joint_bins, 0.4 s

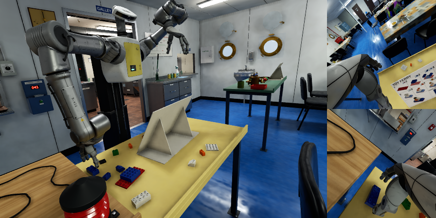R joints 38 93 -116 98 -66 46 10, 114 -537 59, -3 1 -100, -93 36 3, 79, tips 11 3 134, 26 99 135, 7 98 135, -11 43 71. L joints 121 44 -81 114 -87 78 -95, 433 -42 542, -9 5 -99, -97 21 10, 104, tips 9 10 133, 25 -112 135, 6 -113 135, -11 -113 131. Torso joints 821. Base. Camera 683 -1054 477, -32 91 -27, 95 31 -8

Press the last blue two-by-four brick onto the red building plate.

121 116 130 116 134 124 124 194 128 128 128 128 128 128 128 128 128 128 128 128 128 128 128 128 128 128 128 255 128 128 128 128 128 128 128 128 128 128 128 128 128 128 128 128
